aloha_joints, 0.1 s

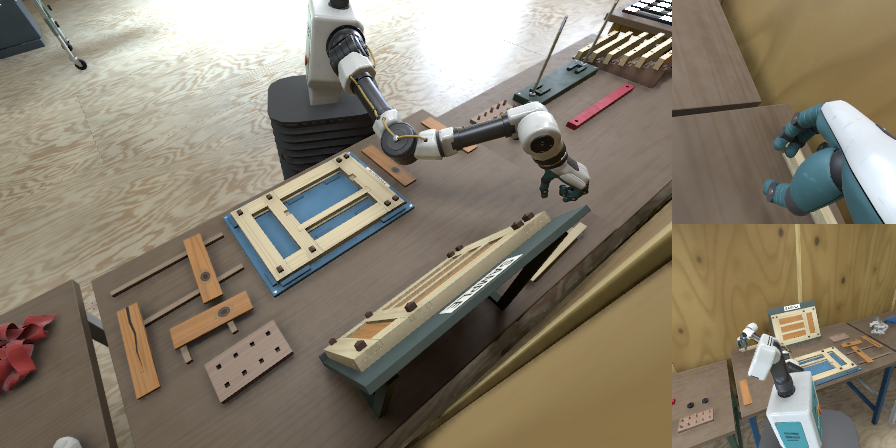R joints 43 66 75 56 -74 3, 520 -669 902, 6 -1 -100, 94 -33 6, 32, tips 15 23 125, 24 70 125, 6 71 125, -10 40 66, -22 39 60. Torso joints 197. Base. Camera -70 -1184 1560, 2 62 -79, 99 -12 -6
[0.744, 1.146, 1.301, 0.981, -1.295, 0.060, 0.33, 0.015, 0.023, 0.125, 0.024, 0.070, 0.125, 0.006, 0.071, 0.125, -0.010, 0.040, 0.066, -0.022, 0.039, 0.060, 0.197, 0.000, 0.000, 0.000]

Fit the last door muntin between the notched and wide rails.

[0.789, 1.113, 1.194, 0.769, -1.269, 0.224, 0.34, 0.015, 0.023, 0.125, 0.024, 0.070, 0.125, 0.006, 0.071, 0.125, -0.010, 0.040, 0.065, -0.021, 0.039, 0.060, 0.197, 0.000, 0.000, 0.000]
